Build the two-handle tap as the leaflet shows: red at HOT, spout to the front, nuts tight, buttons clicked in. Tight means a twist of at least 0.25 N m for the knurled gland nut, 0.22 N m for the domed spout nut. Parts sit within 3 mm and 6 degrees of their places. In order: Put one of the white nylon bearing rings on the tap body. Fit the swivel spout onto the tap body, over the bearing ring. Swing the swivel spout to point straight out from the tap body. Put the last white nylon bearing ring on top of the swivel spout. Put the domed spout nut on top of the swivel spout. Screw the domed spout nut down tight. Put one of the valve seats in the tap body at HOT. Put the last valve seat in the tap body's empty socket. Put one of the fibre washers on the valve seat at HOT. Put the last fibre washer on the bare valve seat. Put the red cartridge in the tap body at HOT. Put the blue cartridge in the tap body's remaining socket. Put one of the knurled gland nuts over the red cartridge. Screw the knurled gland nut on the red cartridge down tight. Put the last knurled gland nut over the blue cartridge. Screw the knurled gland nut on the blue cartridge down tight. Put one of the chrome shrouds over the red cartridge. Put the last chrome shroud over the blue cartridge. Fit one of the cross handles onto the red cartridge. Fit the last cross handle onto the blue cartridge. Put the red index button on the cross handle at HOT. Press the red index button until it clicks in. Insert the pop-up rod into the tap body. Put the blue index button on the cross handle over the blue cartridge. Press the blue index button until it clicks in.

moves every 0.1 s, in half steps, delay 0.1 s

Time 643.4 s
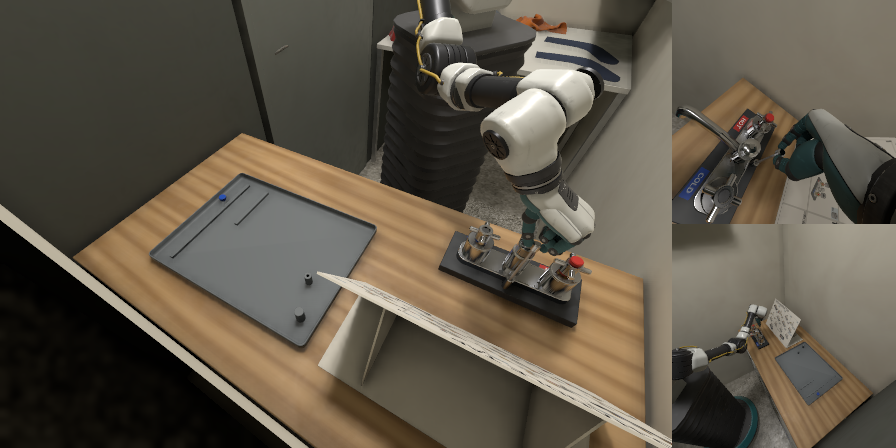C550 R582604330500600500586500449002t515534624i516558625m507545563r490543556l478541551e556569418

R501506502
R501508502
R501506502
R501506502
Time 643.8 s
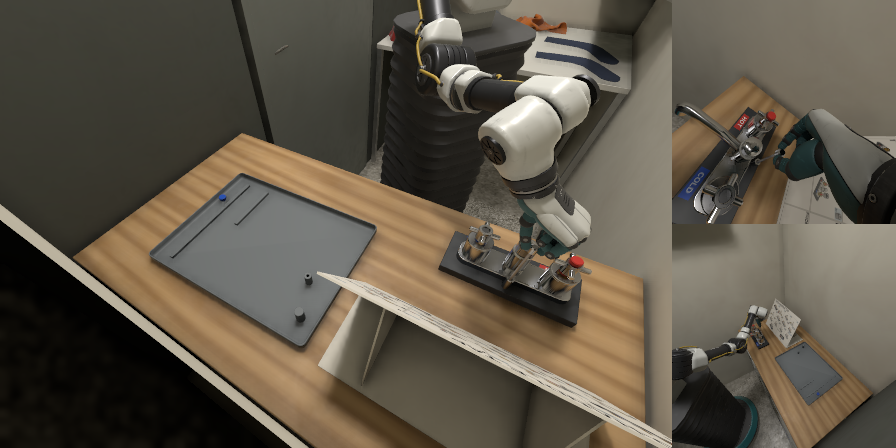C550 R581606329500600500586500449002t515534624i516558625m507545563r490543556l478541551e556569418

R499506503
R501506502
R501508502
R501506502
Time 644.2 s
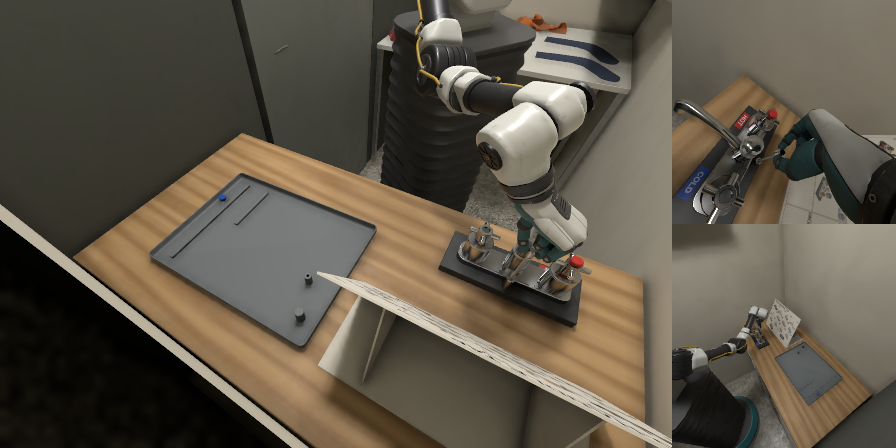C550 R581608329500600500586500449002t515534624i516558625m507545563r490543556l478541551e556569418

R501506504
R501504504
hold
hold
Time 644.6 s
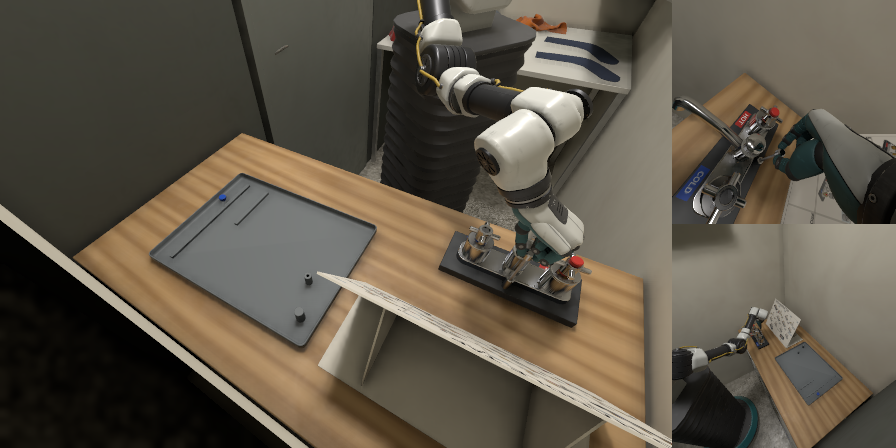C550 R581610329500600500586500449002t515534624i516558625m507545563r490543556l478541551e556569418

hold
Rt501504499i501496499
Rt500501500i500499500
Rt500498500i500502500
Rt500496500i499504500
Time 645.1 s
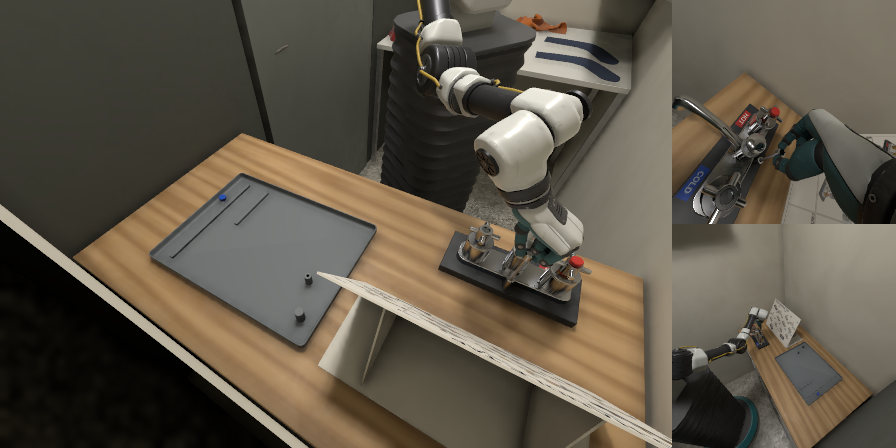C550 R581610329500600500586500449004t515533624i516559626m507545563r490543556l478541551e556569418

Rt500490500i499512500m500500502r500499502l500499501
Ri499511500m500497504r500497503l501497503
Rt500494500i500507500m500499507r500498506l500498505
Rm500500506r500499504
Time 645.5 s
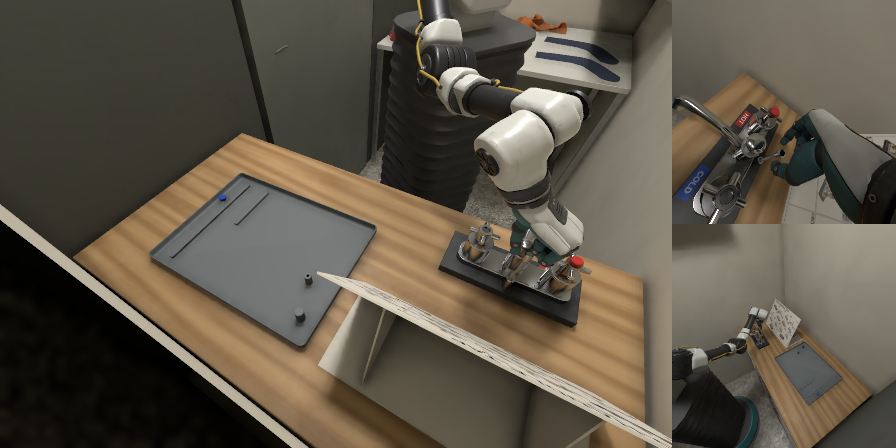C550 R581610329500600500586500449018t515523624i515570626m507543567r490540559l479539554e556569418

Rm499501506l500500502
Rm499500502r500500502l501500502
Rm500500502
Rm500500502r500500502
R501486504r500500502l500500502
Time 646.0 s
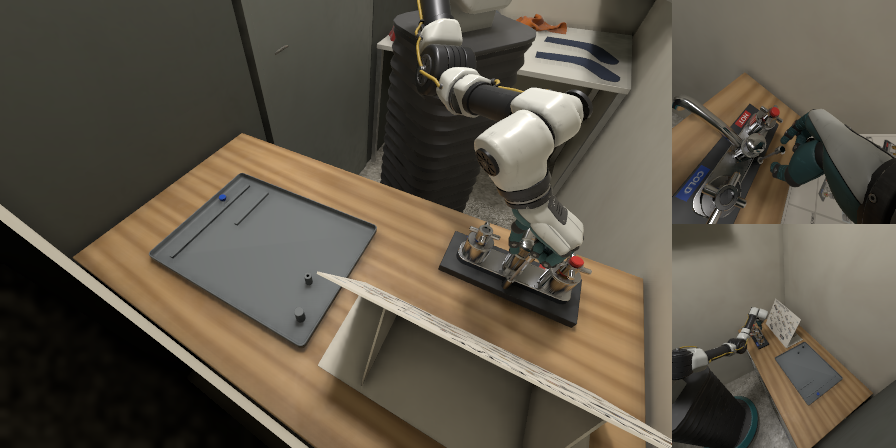C550 R581610329500600500586500449019t515523624i515571626m506543572r490540563l479539557e556569418

R499470504r500500502
R482458504499506498500r500500502
R456458507500516500500l500500501
R426470511500526500500
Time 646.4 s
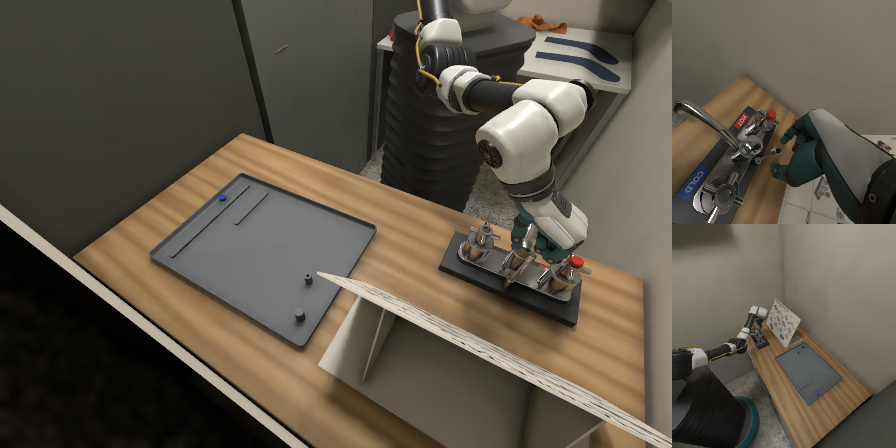C550 R580606329500600500585500448019t515523624i515571626m506543574r490540565l479539559e555569418

R407482513500532500500
R399494514500534500500
R399496514500534500500
R399498514500534500500
